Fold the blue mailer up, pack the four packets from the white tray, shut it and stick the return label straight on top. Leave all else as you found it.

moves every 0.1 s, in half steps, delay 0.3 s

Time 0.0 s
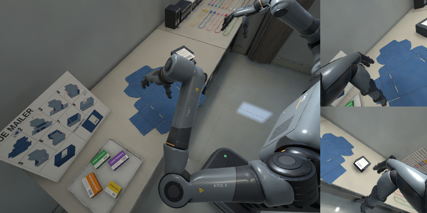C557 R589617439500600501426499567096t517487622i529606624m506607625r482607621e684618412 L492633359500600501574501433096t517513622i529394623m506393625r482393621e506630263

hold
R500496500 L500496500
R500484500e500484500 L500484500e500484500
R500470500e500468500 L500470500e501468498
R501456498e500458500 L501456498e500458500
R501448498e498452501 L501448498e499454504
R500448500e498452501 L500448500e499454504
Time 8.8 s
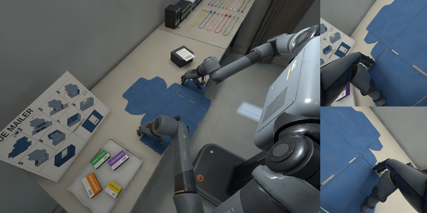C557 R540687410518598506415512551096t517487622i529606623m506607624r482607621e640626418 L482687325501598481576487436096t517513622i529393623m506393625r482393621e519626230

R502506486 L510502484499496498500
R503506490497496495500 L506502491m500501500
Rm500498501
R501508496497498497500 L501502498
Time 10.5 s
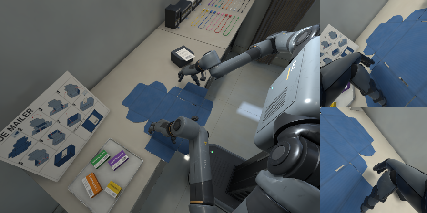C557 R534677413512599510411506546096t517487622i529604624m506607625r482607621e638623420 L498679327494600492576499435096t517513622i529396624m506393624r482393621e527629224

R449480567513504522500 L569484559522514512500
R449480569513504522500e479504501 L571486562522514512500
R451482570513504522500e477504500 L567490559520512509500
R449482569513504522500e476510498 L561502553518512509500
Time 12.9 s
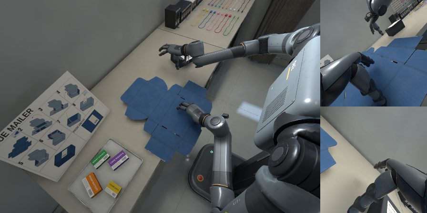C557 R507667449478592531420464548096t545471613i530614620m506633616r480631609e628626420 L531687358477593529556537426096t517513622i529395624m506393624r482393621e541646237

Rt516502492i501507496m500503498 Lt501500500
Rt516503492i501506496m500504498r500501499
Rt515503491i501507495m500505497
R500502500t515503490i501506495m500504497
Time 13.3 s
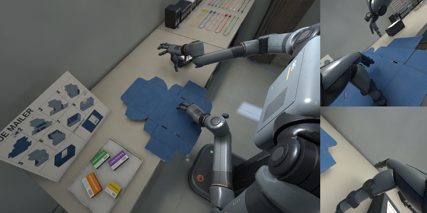C557 R507667449478592531420464548096t565469603i530618618m506644608r478643598e628626420 L531687358477593529556537426096t517513622i529395624m506393624r482393621e541646237

R500510500t514503489i501508494m500504496
R500518500t513502488i501509493 L500502500
R501522498t512500485i501509492 L500504500
R501522498t511500484i501506494 L500506500
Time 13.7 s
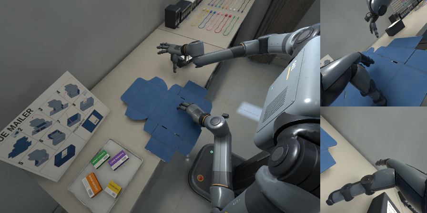C557 R507667449478592531420464548096t585475594i531626612m506650605r478644597e628626420 L531687358477593529556537426096t517513622i529395624m506393624r482393621e541646237

R500522500t510499484i501505495
R500522500t510503485 L500504500
R500522500t509504485i501505495
R500522500t508502483i501505494
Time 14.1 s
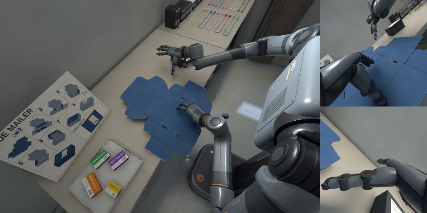C557 R507672449478592531420465548096t603482577i532635605m506653602r478644597e627628418 L531687358477593529556537426096t517513622i529395624m506393624r482393621e541646237

R500522500t507501482i501505494
R500524500t506503483
R500524500t505503483i500503496 Lt500500499
R502528501t504503482
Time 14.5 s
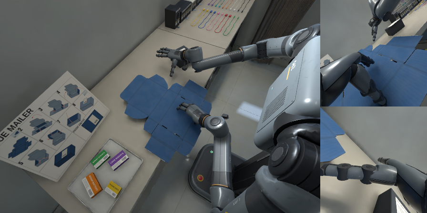C557 R507677449478592531420465548096t616491560i533641599m506653602r478644597e627631416 L531688358477593529556537426096t517513622i529395624m506393624r482393621e541646237

R502544499t503504483
R501560498i500502497e490522481 L500500500t500498501
R500568494e486524476 Lt500496502
R497568487e483528471 Lt500495502
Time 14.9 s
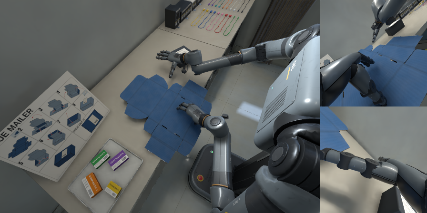C557 R507682449478592531420465548096t622498543i533643596m506653602r478644597e626632415 L531688358477593529556537426096t517513621i529395624m506393624r482393621e541646237

R489546470e485526471 Lt501494502
R482522456e485520478 Lt501496501
R482506450e488514482 L500500500
R485502448e490512483 L500498500499498498500t500498500
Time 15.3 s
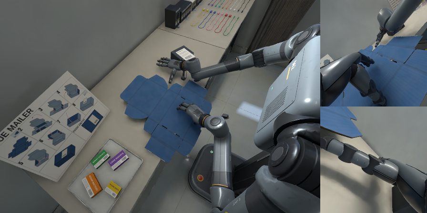C557 R507696448478592531420465548096t624500532i533643596m506653602r478644597e624638409 L531688358477593529556537426096t517512622i529395624m506393624r482393621e541646237

R487500453e494512484 L506492502485494486500
R489500456e493510486 L514486502471488476500t500499500
R494500474 L520484501464486470500t500503499
R498500491 L520484501463488468500t500505499e499520566
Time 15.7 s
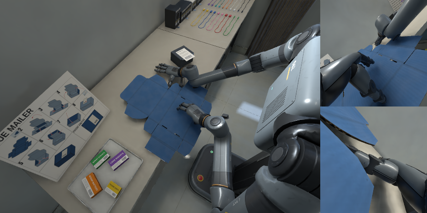C557 R503699437478592531420464548096t624500532i533643596m506653602r478644597e621641405 L531687357478593529557536426096t517509623i529395624m506393624r482393621e541646237

Rt500501499 L518492501468490473500e499516560
L512502501476492481500e502510546
L506512500487496488500t500501500
R500498500t501502500 L502518499
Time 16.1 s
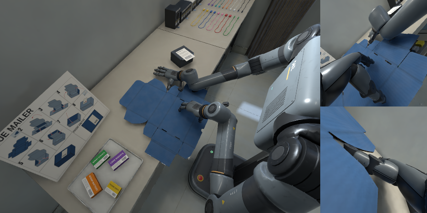C557 R502699431478592531420464548096t624500532i533643596m506653602r478644597e620643403 L536685357498600504568504427096t517510622i529395624m506393624r482393621e541650248

Rt501503500 L501524498
Rt501503500 L501530498498500499500m500501501
Rt500501497 L501528496
Rt500500495 L501526496
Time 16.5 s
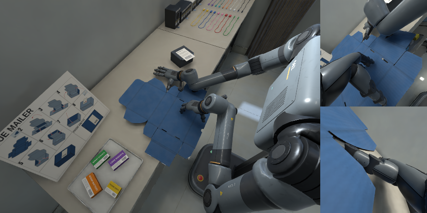C557 R502699431478592532420464548096t624502532i533643596m506653602r478644597e620643403 L538686357507600493570490430096t517513622i529395624m506392624r482393621e542651254

Rt500500493 L501524496m500500502
Rt500500492 Lm500500503
Rt500500491
hold
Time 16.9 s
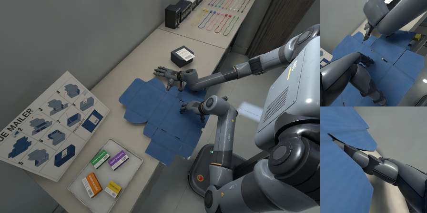C557 R502699431478592533420464547096t624504535i533643596m506653602r478644597e620643403 L537687357504600495571494430096t517513622i529395624m506393623r482393621e542651253

hold
Rt500499497
Rt500499500
Rt500499502 Lm500499502
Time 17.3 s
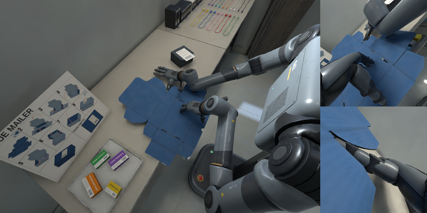C557 R502699431478592533420464547096t624505531i533643596m506653602r478644597e620643403 L538687357503600496571495430096t517513622i529395624m506393624r482393621e542651253

Rt500499502
hold
Rt500498496
Rt500499491
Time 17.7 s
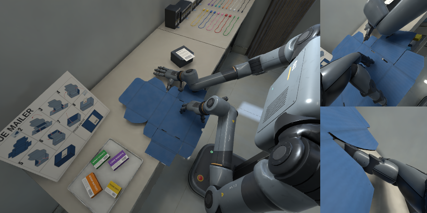C557 R502699431478592533420464547096t624504535i533643596m506653602r478644597e620643403 L538687357503600496571495430096t517513622i529395624m506393624r482393621e542651253

Rt500500487
Rt500501485
Rt500501486
Rt500501491
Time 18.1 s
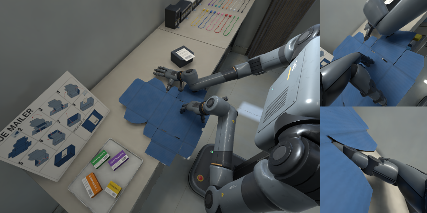C557 R502699431478592533420464548096t624504535i533643596m506653602r478644597e620643403 L538687357503600496571495430096t517513622i529395624m506393625r482393621e542651253

Rt500500498
Rt500498504
Rt499496509 Lm500498502
Rt498495510
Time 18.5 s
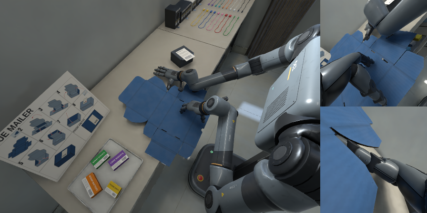C557 R502699431478592533420464548096t625505527i533643596m506653602r478644597e620643403 L538687357503600496571495430096t517513622i529395624m506393625r482393621e542651253

Rt498495506
Rt500497498 Lm500499501
Rt501501488
Rt502504482 Lm500499500
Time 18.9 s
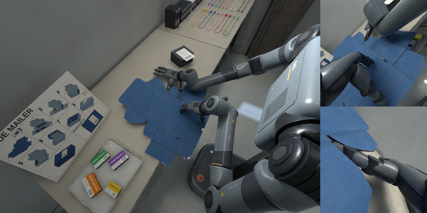C557 R502699431478592533420464548096t623502541i533644596m506653602r478644597e620643403 L538687357503600496571495430096t517513622i529395624m506393625r482393621e542651253

Rt502504482
Rt501506483
Rt500505485
Rt500501490
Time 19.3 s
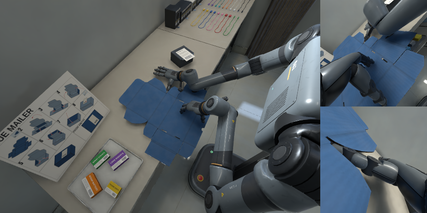C557 R502699431478592533420464548096t624503537i533644596m506653602r478644597e620643403 L538687357503600496571495430096t517513622i529395624m506393625r482393621e542651253

Rt499497498
Rt499492508
Rt497489514
Rt496489514
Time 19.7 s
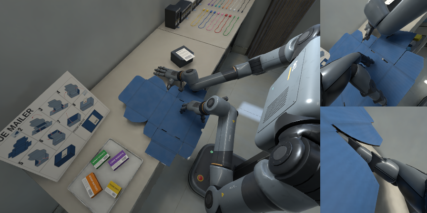C557 R502699431478592533420464547096t625508524i533644596m506653602r478644597e620643403 L538687357503600496571495430096t517513622i529395624m506393624r482393621e542651253

Rt496491509
Rt499497498
Rt503504485
Rt503506483
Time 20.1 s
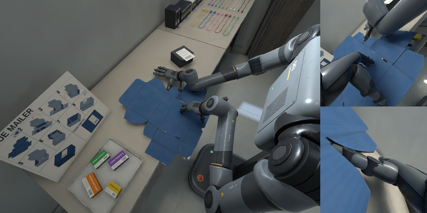C557 R502699431478592533420464548096t622499544i533644595m506653602r478644597e619643403 L538687357504600496571494430096t517513622i529395624m506393624r482393621e542651253

Rt503507484
Rt502508484
Rt501508484 Lm500499502
Rt500507486
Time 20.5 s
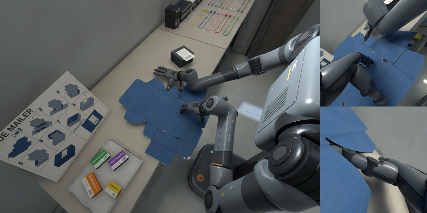C557 R502699431478592533420464548096t624501538i533644595m506653602r478644597e620643403 L538687357504600496571494430096t517513622i529395624m506393624r482393621e542651253

Rt500503494
Rt500498503
Rt499492512
Rt497491515
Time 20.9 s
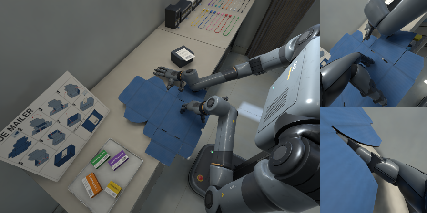C557 R502699431477592533420464547096t625508525i533644595m506653602r478644597e620643403 L538687357503600496571495430096t517513622i529395624m506393624r482393621e542651253

Rt496491515
Rt497492506
Rt500495493 Lm500499501
Rt502501480i500501499
